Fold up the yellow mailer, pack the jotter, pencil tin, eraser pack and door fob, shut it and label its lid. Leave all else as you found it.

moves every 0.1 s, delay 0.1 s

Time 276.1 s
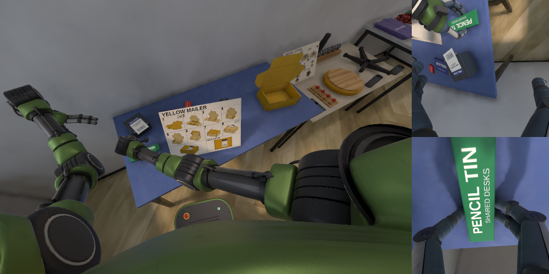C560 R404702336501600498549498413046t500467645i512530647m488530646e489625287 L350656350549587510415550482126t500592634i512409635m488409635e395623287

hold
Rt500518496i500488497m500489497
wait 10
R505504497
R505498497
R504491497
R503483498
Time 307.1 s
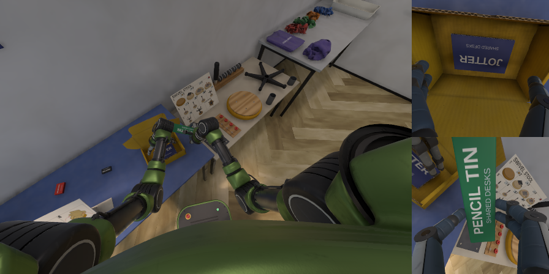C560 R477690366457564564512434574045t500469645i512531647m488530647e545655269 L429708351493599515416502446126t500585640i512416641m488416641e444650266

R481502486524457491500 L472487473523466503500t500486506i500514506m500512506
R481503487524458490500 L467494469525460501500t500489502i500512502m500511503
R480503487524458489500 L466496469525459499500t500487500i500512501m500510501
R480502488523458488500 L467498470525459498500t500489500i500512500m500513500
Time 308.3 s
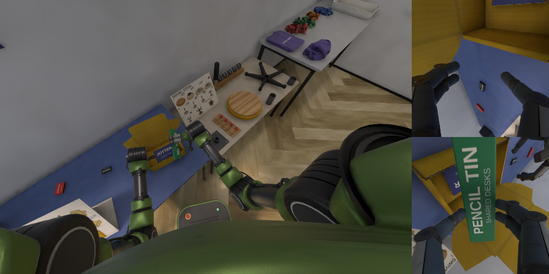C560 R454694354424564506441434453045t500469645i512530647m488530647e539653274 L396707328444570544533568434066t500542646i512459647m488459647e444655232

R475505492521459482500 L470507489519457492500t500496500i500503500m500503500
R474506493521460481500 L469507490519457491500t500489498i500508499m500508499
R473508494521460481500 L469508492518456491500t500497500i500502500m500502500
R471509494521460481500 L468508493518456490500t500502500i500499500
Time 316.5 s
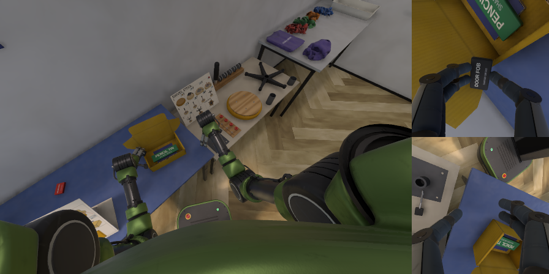C560 R500703360492597475469474408060t500461645i512538647m488538647e539652281 L405704339504567574451566443028t500523644i512477646m488477646e446655229

L529499513490546520500
L529499513490545520500t500488497i500513496
L530500514491545520500
L530500514491545521500
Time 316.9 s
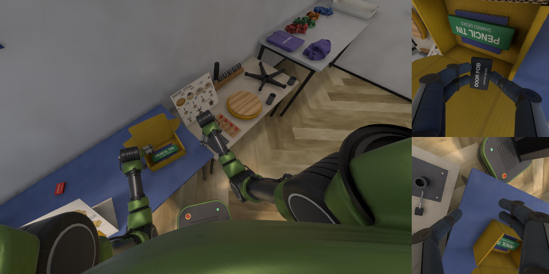C560 R500703359492597475469474408060t500461645i512538647m488538647e539652281 L416704344523579556413543476029t500523644i512478646m488478646e444655235

L530501514491545521500
L530501514491545522500
L530501515491544522500
L530501515491544523500
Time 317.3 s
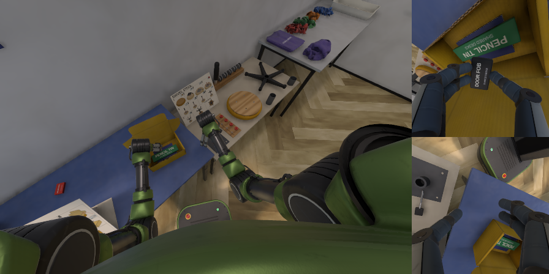C560 R500703359492597475469474408060t500461645i512538647m488538647e539652281 L427705348525591531405518525029t500523645i512478646m488478646e442655242

L529502515491543523500
L529502514491543523500
L525502512492538521500
L520501510494530517500
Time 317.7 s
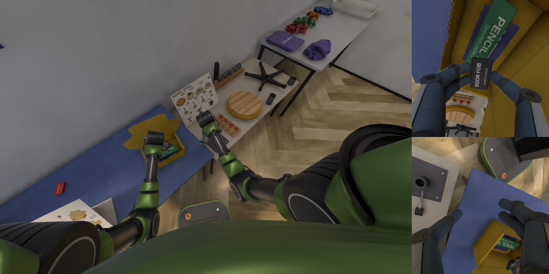C560 R500703359492597475469474408060t500461645i512538647m488538647e539652280 L437706354508599510429499571029t500523645i512478646m488478646e444654249

L512501506496519511500
L506500502
L502499499500503501500
L500499499
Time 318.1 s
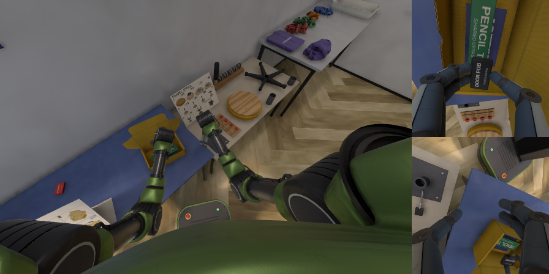C560 R500703359492597475469474408060t500461645i512538647m488538647e539652280 L440707356497600505447494585029t500523645i512478646m488478646e444654252

hold
hold
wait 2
R499500500 L500500499
hold
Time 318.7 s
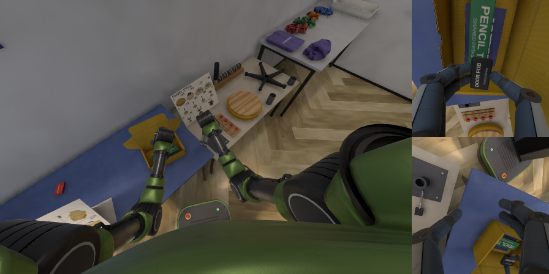C560 R500703359492597475469474408060t500461645i512538647m488538647e539652280 L440707356497600505447494585029t500523645i512478646m488478646e444654251

hold
hold
L499513499497500499500
L498527499494500497500
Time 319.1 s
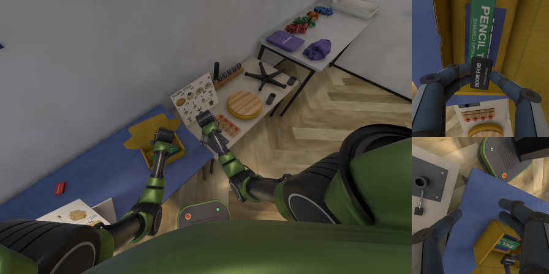C560 R500703360492597475469474408060t500461645i512538647m488538647e539652281 L440707356497600505447494585029t500523645i512478646m488478646e444654252

L498537500492500495500
L498537500493500495500
L499532500495500497500
L500524499t500490497i500509497m500509497
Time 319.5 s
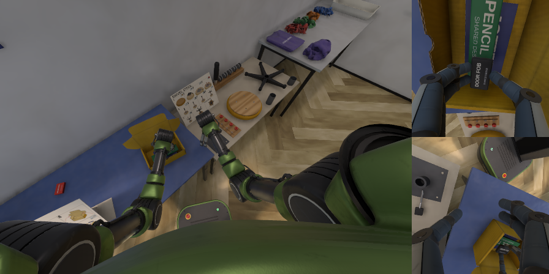C560 R500703360492597475469474408060t500461645i512538647m488538647e539652281 L440720356503600496447505585029t500523645i512478646m488478646e444653257

L500514499t500497499i500503499m500503499
R501499498 Lt500501500i500499500m500499500
L500500499t500502500i500498500m500498500
Lt500503500i500497500m500497500
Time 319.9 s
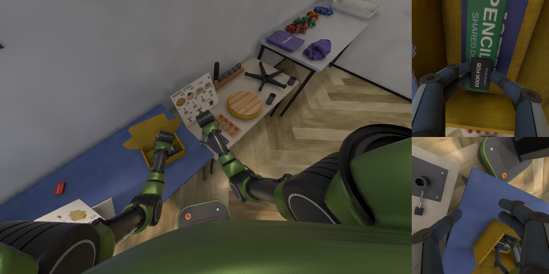C560 R500703359492597475469474408060t500461645i512538647m488538647e539652281 L439725356503600495447506585032t500525645i512477646m488477646e444653259

Lt500504500i500496500m500496500
Lt500505500i500495500m500495500
Li500496500m500496500
Li500497500
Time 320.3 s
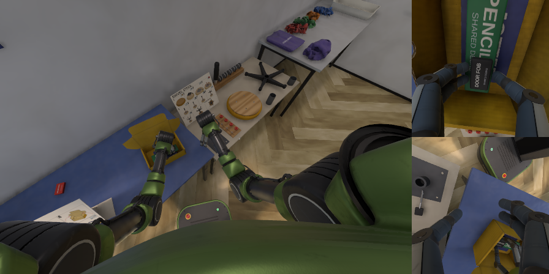C560 R500703359492597475469474408060t500461645i512538647m488538647e539652280 L439725356503600495447506585041t500530645i512472646m488472646e444653258

hold
Lm500499500
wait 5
L501497499
L501485499
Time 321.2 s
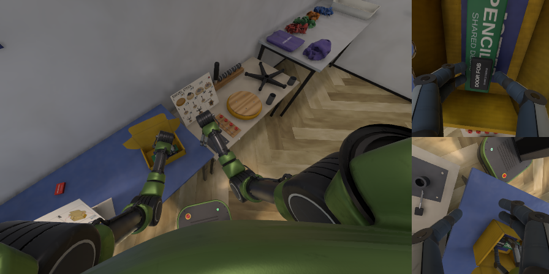C560 R500703359492597475469474408060t500461645i512538647m488538647e539652281 L439725356503600495447506585044t500531645i512470646m488470646e444653258

L500470499501500500500
L500456499506500503500
L498451494509498505500t500505500i500495500m500495500
L488462474505488501500t500513500i500487500m500487500
